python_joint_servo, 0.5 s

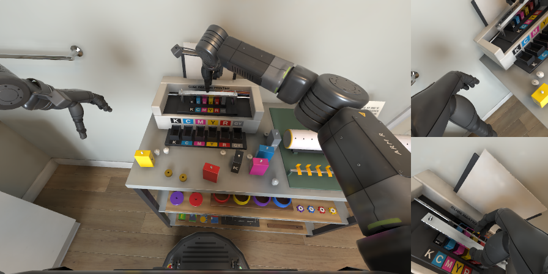R joints 88 8 -79 63 50 -77 60, 645 -7 181, 1 0 -100, 100 -6 1, 31, tips 15 24 124, 23 70 125, 6 70 125, -10 41 65, -21 39 59. L joints 42 74 -27 118 72 -74 22, 438 342 193, 0 0 -100, -97 25 0, 96, tips 15 12 123, 21 -106 124, 4 -106 125, -13 -107 122, -28 -104 102. Torso joints 317. Base. Head 0 50. Camera 81 3 562, 62 0 -78, 0 -100 0
right.servo_j([1.530, 0.144, -1.386, 1.107, 0.872, -1.342, 1.043])
right.gripper.move(0.031)
right.move_thumb(0.015, 0.024, 0.124)
right.move_index(0.023, 0.070, 0.125)
right.move_middle(0.006, 0.070, 0.125)
right.move_ring(-0.010, 0.041, 0.065)
right.move_little(-0.021, 0.039, 0.059)
left.servo_j([0.731, 1.286, -0.466, 2.060, 1.257, -1.294, 0.377])
left.gripper.move(0.096)
left.move_thumb(0.015, 0.012, 0.123)
left.move_index(0.021, -0.106, 0.124)
left.move_middle(0.004, -0.106, 0.125)
left.move_ring(-0.013, -0.107, 0.122)
left.move_little(-0.028, -0.104, 0.102)
torso.move(0.317)
base.move(0.000, 0.000, 0.000)
head.move(0.001, 0.873)

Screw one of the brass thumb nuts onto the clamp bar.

right.servo_j([1.551, 0.139, -1.371, 1.100, 0.885, -1.363, 1.027])
right.gripper.move(0.032)
right.move_thumb(0.015, 0.022, 0.125)
right.move_index(0.023, 0.073, 0.126)
right.move_middle(0.006, 0.068, 0.124)
right.move_ring(-0.010, 0.040, 0.066)
